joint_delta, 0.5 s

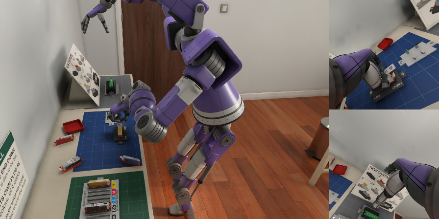R joints 10 117 22 104 103 -59 25, 480 -369 428, 0 0 -100, 100 0 0, 96, tips 15 -12 123, 21 106 124, 4 106 125, -13 107 122. L joints 64 18 -86 114 5 -96 87, 390 -43 56, 6 0 -100, -100 1 -6, 6, tips 18 -31 107, 18 -60 109, 7 -44 66, -10 -41 59. Torso joints 479. Base. Camera 360 1001 773, -16 -84 -52, -98 17 4

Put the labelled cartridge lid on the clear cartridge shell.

L488557495532490529492494t500497498i501504498m500500500r500500500 B500500500
